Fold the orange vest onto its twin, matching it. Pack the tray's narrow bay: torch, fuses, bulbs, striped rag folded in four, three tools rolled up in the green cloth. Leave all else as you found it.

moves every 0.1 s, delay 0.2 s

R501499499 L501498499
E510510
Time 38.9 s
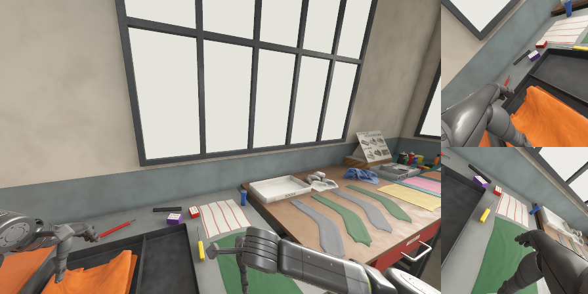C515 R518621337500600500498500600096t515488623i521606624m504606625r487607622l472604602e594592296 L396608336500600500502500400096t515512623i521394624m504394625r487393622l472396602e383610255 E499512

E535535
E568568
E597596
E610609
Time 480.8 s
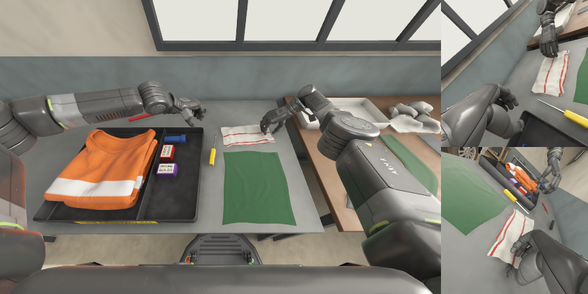C553 R561633379492600500401492490029t516525624i521569625m504569625r487570622l472572609e577568312 L474604367508599511443514419030t515476625i521431625m504431625r488431622l473429609e392546299 E500550

Rt499499500
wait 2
Rt499504500i500495500m500495500r500495500l501495500
hold
Ri500494500m500495500r500495500l500495500
Rt500505500i500494500m500495500r500495500l500495500 L500499499
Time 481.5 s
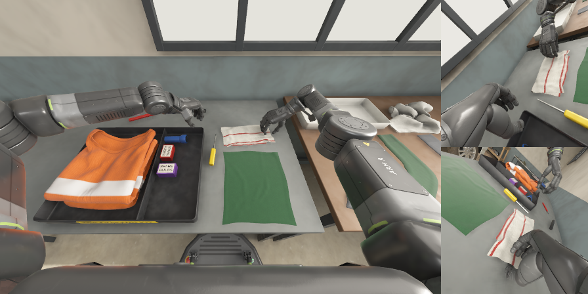C553 R561633379493600500401493490028t516525624i521568626m504568625r487568622l472571609e577568313 L474605367508599511443514419030t515476625i521431625m504431625r488431622l473429609e392546299 E500550

Ri500494500m500495500r500495500l500495500
Rt500505500i500494500m500495500r500495500l500494500
Rt500506500i500494500m500495500r500495500l500495500
Rt500506500i500494500m500495500r500495500l500494500
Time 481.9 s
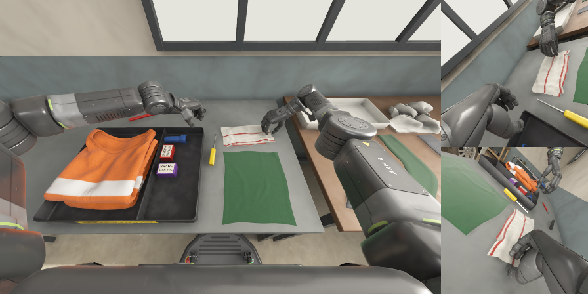C553 R561633379493600500401493490017t515528625i521560626m504561625r487561622l472564609e576568313 L474605367508599511443514419030t515476625i521431625m504431625r488431622l473429609e392546299 E500550

Rt500506500i500493500m500495500r500495500l500494500
Rt500507500i500493499m500495500r500495500l500494500
Rt500507500i500494499m500495500r500495500l500494500
R499501497t500508499m500494500r500494500l500494500
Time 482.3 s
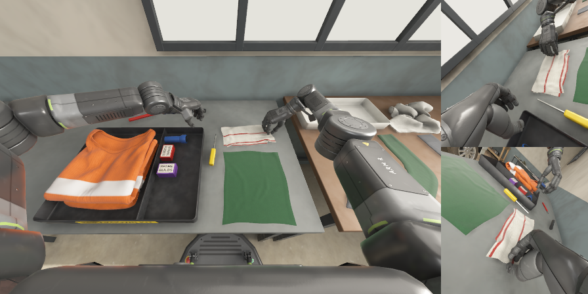C553 R561633379493600500401493490006t515533625i521553626m504555626r487555622l472556610e576568313 L474605367508599511443514419030t515476625i521431625m504431625r488431622l473429609e392546299 E500550

Rt500509499m500494499r500495500
Rt500510499
R499502498
Rt501513496i499495498m500497499
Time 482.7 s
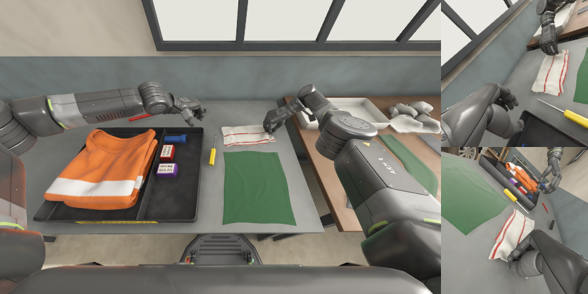C553 R561633379492600500401492490000t515538626i521548625m504549626r487548622l472549610e577567313 L474605367508599511443514419030t515476625i521431625m504431625r488431622l473429609e392546299 E500550

Rt503532486i498485493m501493496
R499501497t506546474i497476487m502489493
Rt508548470i497473485m502488493
R499501498
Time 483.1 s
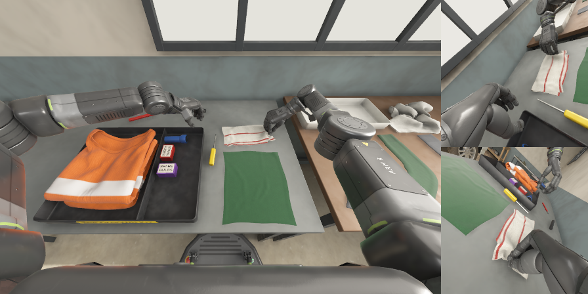C553 R561633379492600500401492490000t514542625i521549625m504546625r487547622l472549610e576568313 L474605367508599511443514419030t515476625i521431625m504431625r488431622l473429609e392546299 E500550

R499501498t509543472
Ri496473485m502489493
hold
R500502497
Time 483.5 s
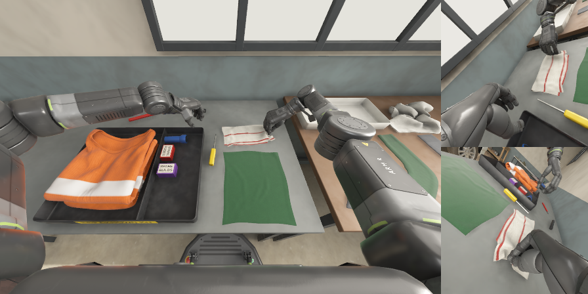C553 R561633379492600500401492490000t513548624i522549625m503545624r487547622l472549610e576568313 L474605367508599511443514419030t515476625i521431625m504431625r488431622l473429609e392546299 E500550

hold
hold
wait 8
R499498498e506500499
R498497497e512499497
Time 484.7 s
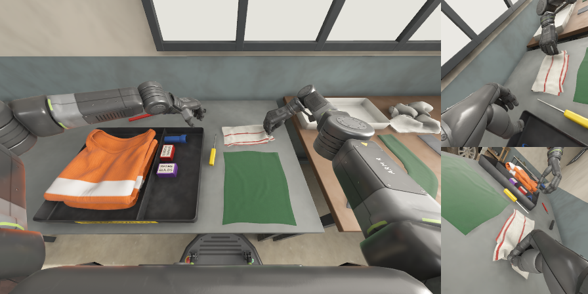C553 R561633379492600500401492490000t514549624i522549625m504546624r487547622l472549610e576568313 L474605367508599511443514419030t515476625i521431625m504431625r488431622l473429609e392546299 E500550

R497494497500500499500e518497496
R497490497500500499500e519494495
R496488497500500499500e516493496
R496487497500500498500e512493498
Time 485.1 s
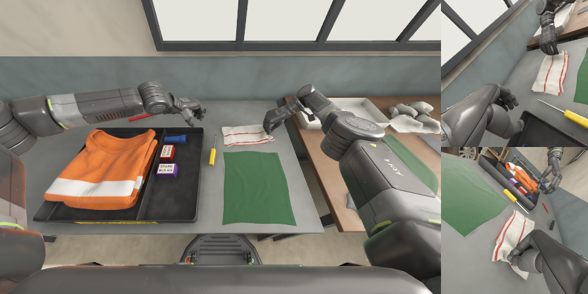C553 R560632378493600499401493490000t514549624i522549625m504546624r487547622l472549610e580567311 L474605367508599511443514419030t515476625i521431625m504431625r488431622l473429609e392546298 E500550

R496487497
R496488498500500499500
R497490498500500499500t501495501i499501500m500504501r500504500l501503500
R498492498l501504500
